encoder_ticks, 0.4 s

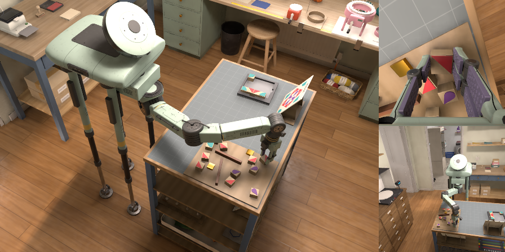R joints 30 105 -87 64 -78 99 -28, 856 37 51, 0 0 -100, 89 -45 0, 35. Torso joints 581. Base. Camera 1000 -1073 1455, -30 59 -75, 88 48 2
2384,3237,1061,2771,1157,3175,1731,35,581,0,0,2048

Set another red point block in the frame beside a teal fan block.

2352,3268,1100,2876,1194,3201,1819,31,580,0,0,2048
